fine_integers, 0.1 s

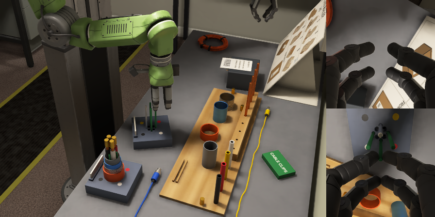R 319 -127 926, 0 0 -100, -64 77 0, 3, tips 18 -9 147, 18 10 147, -18 7 146, -18 -7 146. L 354 575 957, 0 -1 -100, 82 58 0, 15, tips 18 16 147, 18 -15 147, -18 -15 147, -18 15 147. Base. Camera 841 -904 1626, -44 66 -61, 83 55 0
31888,-12720,92568,-10690,29500,-16,311,1842,-909,14703,1842,1001,14708,-1842,705,14631,-1842,-727,14613,35424,57506,95733,14441,27835,-109,1496,1842,1553,14661,1842,-1543,14678,-1842,-1544,14678,-1842,1542,14678,0,0,0

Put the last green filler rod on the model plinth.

31880,-12695,92595,-10690,29500,-14,740,1842,-1186,14700,1842,1281,14704,-1842,984,14627,-1842,-1005,14609,35420,57496,95729,14442,27835,-106,1521,1842,1619,14591,1842,-1574,14688,-1842,-1574,14688,-1842,1573,14688,-8,-7,0
